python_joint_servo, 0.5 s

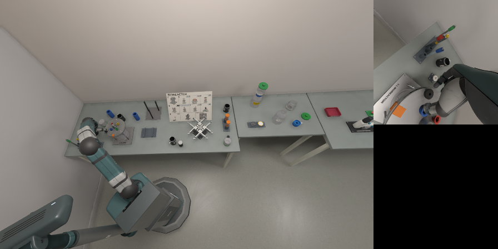R joints 12 35 88 35 -50, 641 -144 225, -16 -44 -88, 81 45 -37, 28, tips 15 17 124, 15 76 125, 7 44 74. Torso joints 663. Base. Camera -352 -175 1380, 36 -33 -87, -77 -64 -7
arm.servo_j([0.216, 0.619, 1.539, 0.606, -0.876])
arm.gripper.move(0.028)
arm.move_thumb(0.015, 0.017, 0.124)
arm.move_index(0.015, 0.076, 0.125)
arm.move_middle(0.007, 0.044, 0.074)
torso.move(0.663)
base.move(0.000, 0.000, 0.000)

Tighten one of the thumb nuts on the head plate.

arm.servo_j([0.217, 0.709, 1.354, 0.938, -0.842])
arm.gripper.move(0.027)
arm.move_index(0.015, 0.077, 0.125)
